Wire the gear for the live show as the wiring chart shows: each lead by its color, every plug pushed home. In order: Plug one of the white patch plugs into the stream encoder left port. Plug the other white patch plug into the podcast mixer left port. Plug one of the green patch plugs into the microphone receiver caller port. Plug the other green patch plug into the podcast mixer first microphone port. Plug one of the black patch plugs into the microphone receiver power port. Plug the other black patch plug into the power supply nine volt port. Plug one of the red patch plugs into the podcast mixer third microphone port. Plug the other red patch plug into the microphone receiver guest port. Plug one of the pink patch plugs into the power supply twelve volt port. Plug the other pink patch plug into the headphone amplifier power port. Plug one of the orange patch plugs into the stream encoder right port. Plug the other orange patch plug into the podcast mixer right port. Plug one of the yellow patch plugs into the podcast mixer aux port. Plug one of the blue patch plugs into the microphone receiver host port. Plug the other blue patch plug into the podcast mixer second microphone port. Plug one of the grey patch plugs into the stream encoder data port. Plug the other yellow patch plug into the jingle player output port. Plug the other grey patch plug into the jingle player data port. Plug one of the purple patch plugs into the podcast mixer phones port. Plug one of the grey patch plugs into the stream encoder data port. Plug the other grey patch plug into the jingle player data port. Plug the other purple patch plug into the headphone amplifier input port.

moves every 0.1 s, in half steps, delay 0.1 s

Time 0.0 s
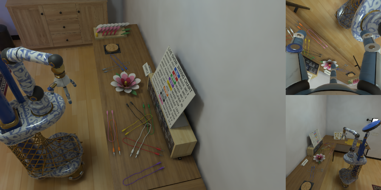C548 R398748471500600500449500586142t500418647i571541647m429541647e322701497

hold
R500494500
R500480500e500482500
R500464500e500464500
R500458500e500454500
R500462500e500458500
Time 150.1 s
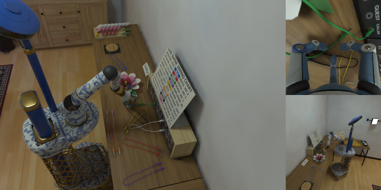C548 R503847539556582511557471423031t500476633i521512633m480512633e466723493

R541504500t500502499i496498498m504498498
R541504500502496499500t500501500i499499500m501500500
R539506501t500501500i498499500m502499500
R531510502501498502500t500504499i495497498m505497498
R525516503t500501500i499500500m501499500
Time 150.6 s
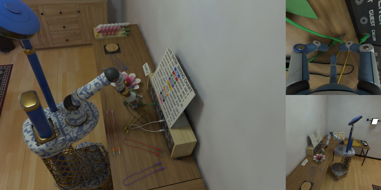C548 R513848540555583512559472425025t500478632i518510631m483510631e468726492

R519518503i501501501m498501501
R514518503t500499501i503502502
hold
R503504501
R500500500
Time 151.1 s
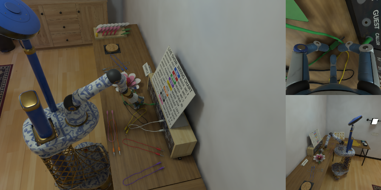C548 R516852540555583513560472425027t500478633i519511632m481511632e470729493

hold
hold
R500502500
R500506500
R500510500
R500510500
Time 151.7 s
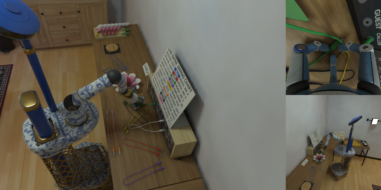C548 R516853540555583513560472425027t500478633i519511632m481511632e471730493

R500508500
R500508500
R500510500
R500500500
hold
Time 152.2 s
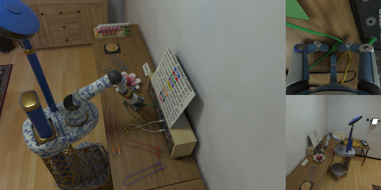C548 R516854540555583513560472425027t500479632i519511633m481511632e472731493

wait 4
R500502500t500502500i499499500
R500506500t500506500i496497500m504498500
R502508499
R502508499i496497500m503497500
R502508499t500503501i496497500m503497501
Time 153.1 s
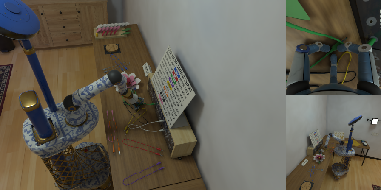C548 R516855540555583513560472425019t500484632i516509633m485510632e472732493

R502510499t500503501i496498500m503497501
Rt500504500i499500500m503496500
R502510499t500504500m504496500
R502510499t500505500m504496500
Rt500499500i500500501m503496500
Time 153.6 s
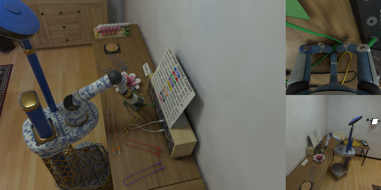C548 R516855540555583513560472425011t500488633i515508632m490507633e472732493

Rm504496500
Rm504497500
R502504499t500504498i495498498m504497497
R500500500
R497494499
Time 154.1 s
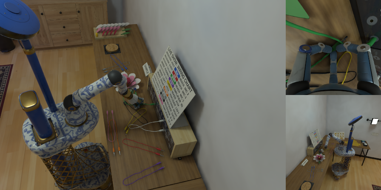C548 R516855540555583513559472425009t500488632i515508632m493505633e472732493

R488488498t500504498i496498498
R476490495t500504498i497498498m504497496
R464494491t500505498m505496496
R459496491t500505497i497498498m506495495
R459498491t500506497i496498498m507495494
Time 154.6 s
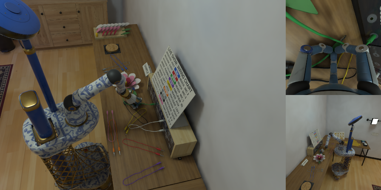C548 R510853539555583513560472425005t500490632i511506630m493506633e470729492

R459500489
R459496489t500507496i496498499m508493493
R461484490i496498498m509492492
R465470493
R479450496t500507495i496498498e467454488
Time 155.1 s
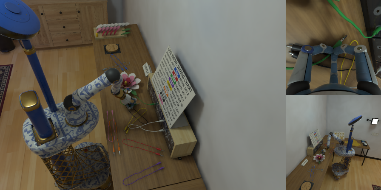C548 R499850536555583513560472425001t500491632i507504628m493507633e467724492

R493434499t500508494i495497497m511491490
R499426498t500509493i494497496m512490489
R498428501t500510494i494496496m513490489
R498442501t500510493i493496495m514489488
R501458502
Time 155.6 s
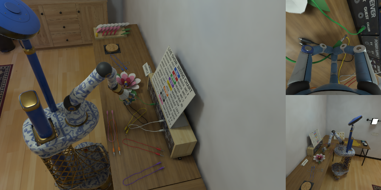C548 R497833536555583513560472425001t500492632i507504628m494507633e453710489

R503476501500500500500t500508495i496498498m510491491
hold
hold
hold
hold
